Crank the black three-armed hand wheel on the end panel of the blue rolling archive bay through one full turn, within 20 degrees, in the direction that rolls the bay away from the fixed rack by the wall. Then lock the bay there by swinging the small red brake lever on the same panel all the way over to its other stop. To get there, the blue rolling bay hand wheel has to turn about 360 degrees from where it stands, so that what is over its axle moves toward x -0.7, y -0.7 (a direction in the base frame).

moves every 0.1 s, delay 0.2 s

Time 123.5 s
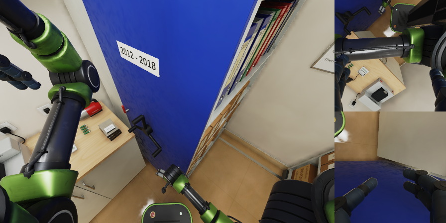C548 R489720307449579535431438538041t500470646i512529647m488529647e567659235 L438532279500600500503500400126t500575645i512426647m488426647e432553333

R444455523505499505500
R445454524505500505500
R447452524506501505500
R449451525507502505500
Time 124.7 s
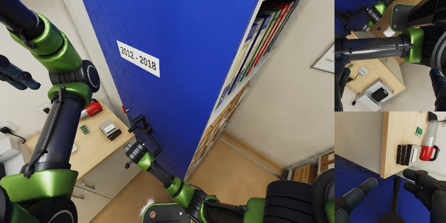C548 R444674334443559557445421527041t500470646i512529647m488529647e533655261 L438532278500600500503500400126t500575645i512426647m488426647e432553333

R484444537517516508500
R490448535518516508500
R496453532519517508500
R500459526520516508500
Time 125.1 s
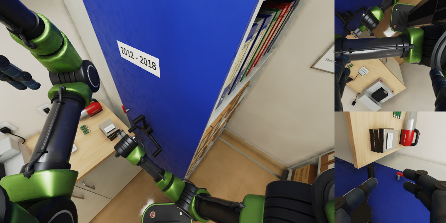C548 R438656346450544575455413521041t500470646i512529647m488529647e525652265 L438532278500600500503500400126t500575645i512426647m488426647e432553333

R504465521520515508500
R506471516518513508500
R507477511516510507500
R506483507514508506500
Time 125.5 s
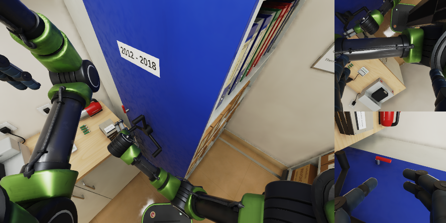C548 R439643355462521590466406508041t500470646i512529647m488529647e522650266 L438532278500600500503500400126t500575645i512426647m488426647e432553333

R505487504511506505500
R504492501508504503500
R503495500
hold
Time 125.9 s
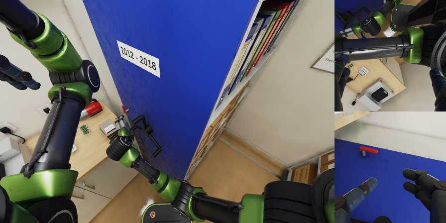C548 R440639357466510594470404499041t500470646i512529647m488529647e522651264 L438532278500600500503500400126t500575645i512426647m488426647e432553333

hold
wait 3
R502499498
R503499498
hold
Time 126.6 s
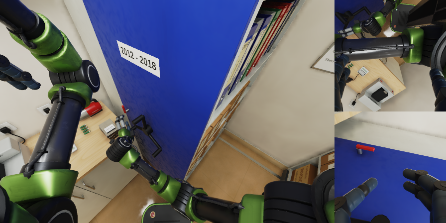C548 R440639357467508594471404498041t500470646i512529647m488529647e523651264 L438532278500600500503500400126t500575645i512426647m488426647e432553333

hold
hold
R502499499t500501500i500499500m500499500
R506501502t500505500i500495500m500495500
R512504507
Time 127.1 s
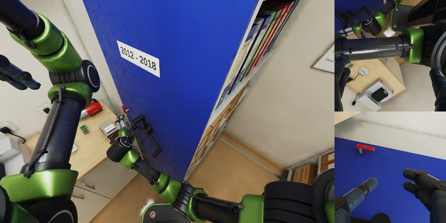C548 R441639357467508594471404498041t500470646i512529647m488529647e523651264 L438532278500600500503500400126t500575645i512426647m488426647e432553333

R519505514t500505500i500495500m500495500
R524504519t500505500i500495500m500495500
R526501520t500505500i500495500m500495500
R527499517t500505500i500495500m500495500
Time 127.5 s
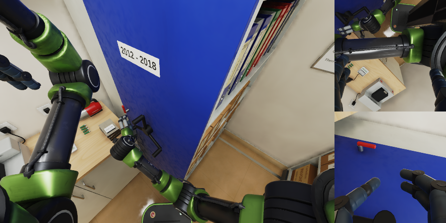C548 R445640360467508594471404498029t500476646i512523647m488523647e526652265 L438532278500600500503500400126t500575645i512426647m488426647e432553333

R526498508t500505500i500495500m500495500
R525496498t500505500i500495500m500495500
R525497488t500505500i500495500m500495500
R526499480t500505500i500495500m500495500
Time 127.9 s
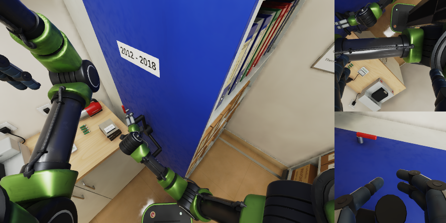C548 R452640364467508594471404498017t500482646i512517647m488517647e530653264 L438532278500600500503500400126t500575645i512426647m488426647e432553333

R532503472t500505500i500495500m500495500
R538508464t500505500i500495500m500495500
R546514457t500502499i500498500m500497499
R553522450t500511495i500489495m500485494
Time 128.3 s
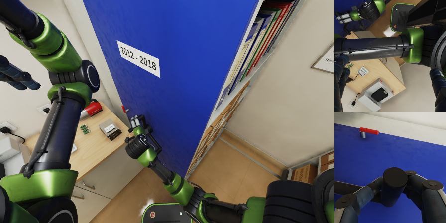C548 R462641356467508594471404498014t500486647i512516648m488519649e538657258 L438532278500600500503500400126t500575645i512426647m488426647e433553332

R555533449t500520490i500478490m500475489
R553542450t500526486i500469485m500466484
R549550454t500521488m500467484
R544555459t500514492i500482492m500476488
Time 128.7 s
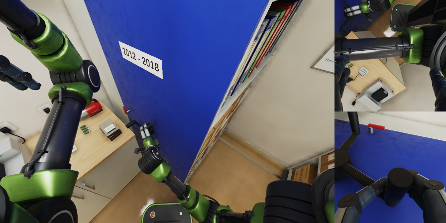C548 R475648344467508594471404498000t500497642i512508644m488512646e555660246 L439532278500600500503500400126t500575645i512426647m488426647e433553333

R537559465t500514492i500488495m500488494
R530564471t500509495i500492497m500492497
R523572477
R517578484500500500500t500511494i500489495m500488495
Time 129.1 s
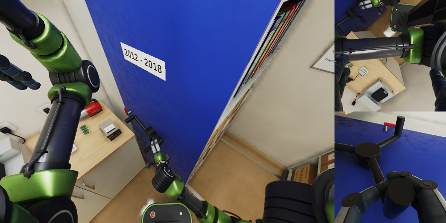C548 R487665333467508594471404498000t500501640i512504643m488505643e573658235 L438532278500600500503500400126t500575645i512426647m488426647e432553333

R508580493t500513492i500487493m500486493
R499580502m500486493
R489578511i500486493m500486493
R480574519
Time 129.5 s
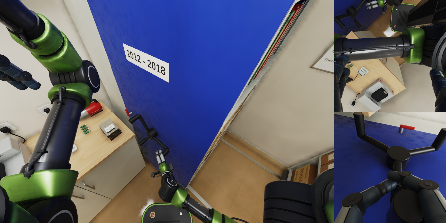C548 R490688330467507594471404497000t500501639i512504643m488504643e577657233 L438532279500600500503500400126t500575645i512426647m488426647e432553334

R472568527t500508496i500491497m500490496
R466561532t500502499i500496499m500495498
R461551536t500496502i500501501m500500501
R457542539t500491504i500505502m500505502
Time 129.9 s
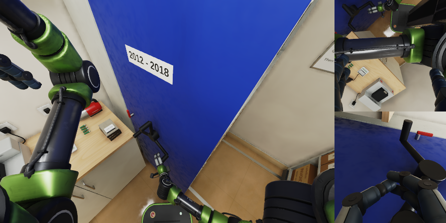C548 R484709336467507594471404497000t500500640i512504644m488504644e565660239 L438532279500600500503500400126t500575645i512426647m488426647e432553333

R455530542i500505502
R452518545
R449504548t500502499i500499499m500498499
R447490551t500513493i500490495m500489495
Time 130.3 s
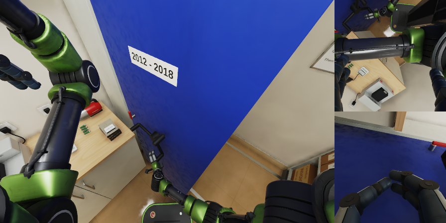C548 R472721347467507594471404497000t500492644i512508646m488508646e548659251 L438532279500600500503500400126t500575645i512426647m488426647e432553334

R447476551t500522487i500483491m500482491
R451464549i500485492 L500500500
R457454543t500493504i500504503m500504503
R464445537t500493505i500503503m500502503
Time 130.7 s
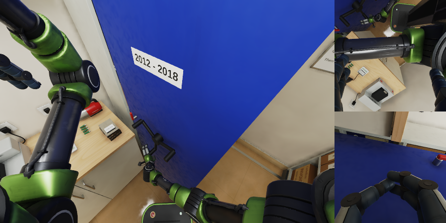C548 R457718361467505594472404496000t500500640i512503643m488503643e532654263 L438532279500600500503500400126t500575645i512426647m488426647e432553333

R472436528t500489504i500502503
R479425521t500495502i500503501m500502501
R488416511t500508496i500495497m500495497
R496425503t500521490i500487493m500487493
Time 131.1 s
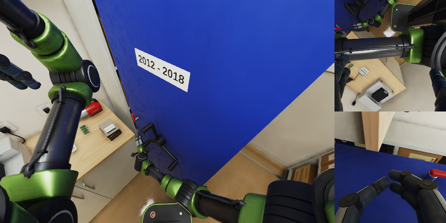C548 R449702369468505595472404495000t500489645i512506646m488506646e527652266 L439532278500600499503499400126t500575645i512426647m488426647e434553332

R501450498t500524485i500482490m500483490
Rt500515491i500488494m500488494
Rt500507496i500494497m500493497
Rt500501500i500499500m500498500
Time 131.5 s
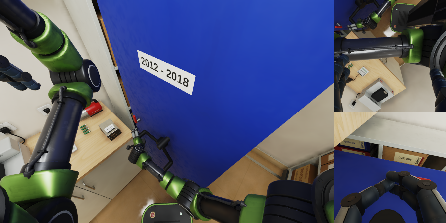C548 R446684371467507594471404497000t500499640i512502644m488502644e528653266 L439532278500600500503500400126t500575645i512426647m488426647e432553334

Rt500495503i500504502m500503502
R501499499t500494503i500505502m500504502
Rt500495502
R502498498t500497501i500502501
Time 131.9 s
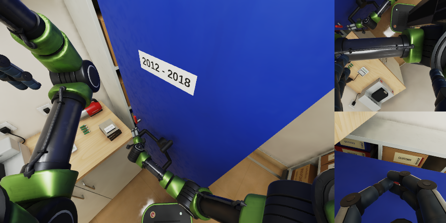C548 R447683371467508594471404498000t500494643i512505645m488504646e529653266 L439532278500600500503500400126t500575645i512426647m488426647e433553332

R503493497t500506497i500496498m500496498
R506486495t500516492i500487494m500488494
R507479494t500496502i500502501m500501501
R507474494t500497503i500501502m500501502
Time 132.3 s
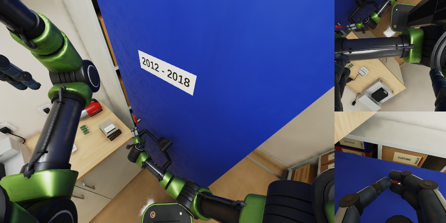C548 R447682371467508594471404498000t500496642i512504644m488504645e529653266 L438532278500600500503500400126t500575645i512426647m488426647e432553333

R509468491
R512462488t500499501i500499501
R517452483t500508496i500494497m500493497
R524447476t500519490i500487493m500485492
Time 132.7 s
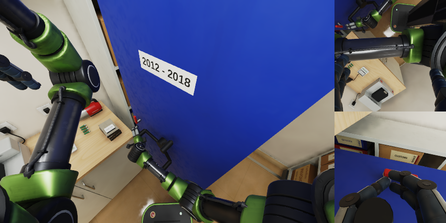C548 R450674368467507594471404497000t500490645i512505647m488505647e532654262 L439532278500600500503500400126t500575645i512426647m488426647e433553332

R530449471t500524485i500482490m500481489
R533452468t500518490i500487493m500486492
R537456465t500511494i500493497m500492496
R539460462t500504498i500499499m500497498
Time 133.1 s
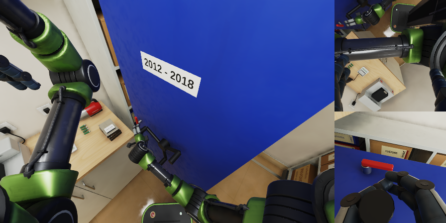C548 R457659361467507594472404497000t500497642i512500644m488500644e539657258 L439532278500600500503500400126t500575645i512426647m488426647e433553333

R541464461t500498501i500504501m500502501
R543467459t500497501i500504501m500503501
R545472458
R546475457t500499500i500502501
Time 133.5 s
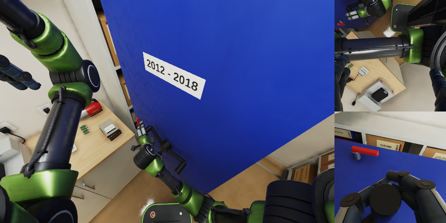C548 R470646349467508594471404497000t500492644i512504645m488502645e547659251 L439532278500600500503500400126t500575645i512426647m488426647e433553333

R545480457t500507497i500496499m500496498
R544485459t500518491i500488495m500488494
R540489463t500525485i500482490m500482490
R535493467t500519489i500488493m500487493
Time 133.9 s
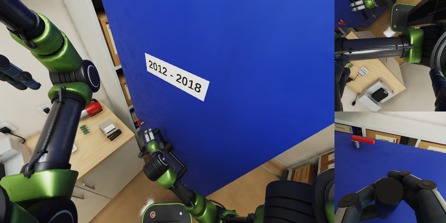C548 R481641338467508594471404498000t500493644i512502645m488501645e559660243 L439532278500600500503500400126t500575645i512426647m488426647e433553333

R527496473t500511494i500494497m500493497
R521498479t500504498i500499500m500498499
R514499486t500498501i500504502m500503501
Rt500497501i500505502m500504501
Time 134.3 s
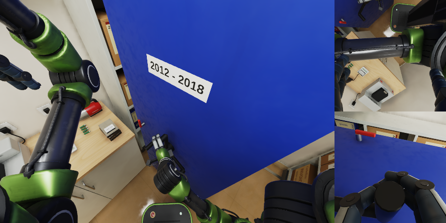C548 R490639330467507594471404497000t500495643i512501644m488500644e569659237 L438532278500600500503500400126t500575645i512426647m488426647e432553333

hold
Rm500502501
Rt500507497i500496498m500496498
Rt500517491i500488494m500488494
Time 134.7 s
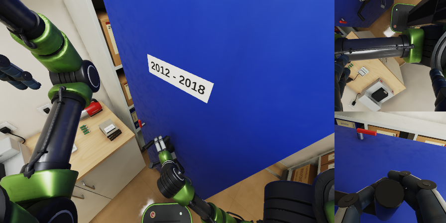C548 R492639328467507594471404497000t500491644i512505646m488504645e571659236 L438532278500600500503500400126t500575645i512426647m488426647e432553333

Rt500523486i500483490m500483490
R495500496t500514491i500493495m500492495
R487500492t500489501i500517503m500517503
R476500484t500465504i500539504m500538504
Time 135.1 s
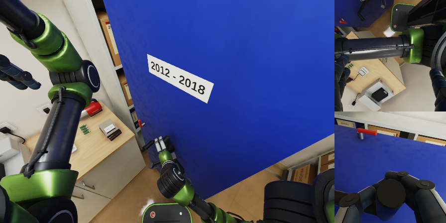C548 R492640328467507594471404497000t500495642i512501643m488500643e571659236 L438532278500600500503500400126t500575645i512426647m488426647e432553333

R466502476500501500500t500465504i500535504m500536504
R462506483502504504500t500469502i500528501m500528501
R461511499505508509500t500485499i500515499m500516499
R465516516507511514500t500494499
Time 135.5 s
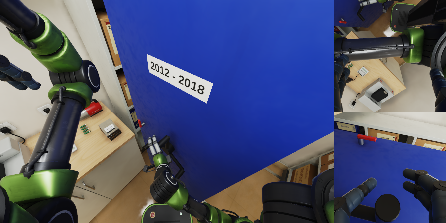C548 R483640323468507595472404497056t500461646i512535647m488535648e566660241 L438532279500600500503500400126t500575645i512426647m488426647e432553333

R468518525509513517500t500499500
R471520528509512519500i500501500
R473521528509511520500m500499500
R476522527509509521500m500499500
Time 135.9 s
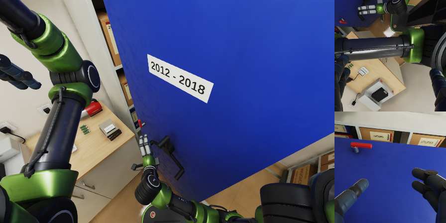C548 R472646330482493598489401491071t500455645i512543646m488544647e558660244 L438532279500600500503500400126t500575645i512426647m488426647e432553333

R477523526509508522500
R479523524509506523500
R481523522508504523500
R483522520507503524500
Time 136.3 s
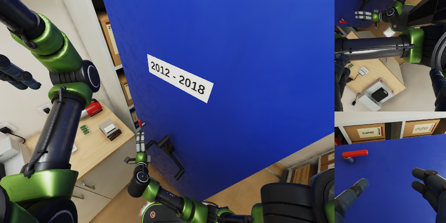C548 R466652338493481598508402482070t500455645i512543647m488543647e550660248 L438532279500600500503500400126t500575645i512426647m488426647e432553333

R485520518507502524500
R486518516507501524500
R487516515507500524500
R487514515506499524500
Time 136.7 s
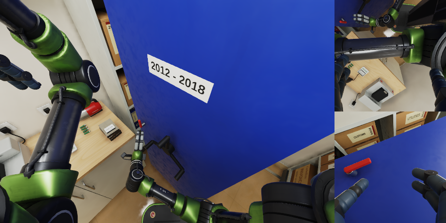C548 R460658345504472596535410472070t500455645i512543647m488543647e544659250 L438532278500600500503500400126t500575645i512426647m488426647e432553333

R487513516506499524500
R486513517505498524500
R485514519504498525500
R483516523502496525500
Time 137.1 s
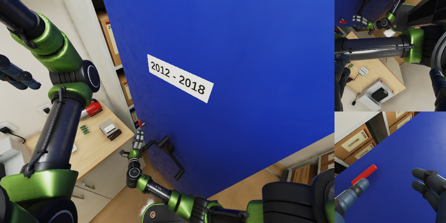C548 R456662349510467594554422467070t500455645i512543647m488543647e538658254 L438532278500600500503500400126t500575645i512426647m488426647e432553333

R482518527500495525500
R483521532498494523500
R485523536496494521500
R495520537495495516500
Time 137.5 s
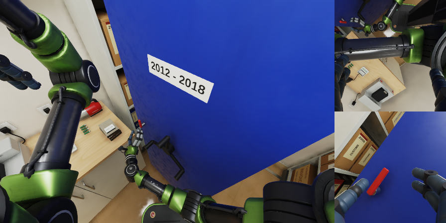C548 R451667357515469594573440469070t500455645i512543647m488543647e530655259 L438532278500600500503500400126t500575645i512426647m488426647e432553333

R506514535
R513507530498498505500
R513502524
R509500515
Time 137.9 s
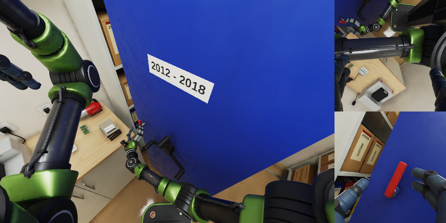C548 R451673369515475596582450474070t500455645i512543647m488543647e526652265 L439532278500600500503500400126t500575645i512426647m488426647e433553333

R506499508
hold
hold
hold
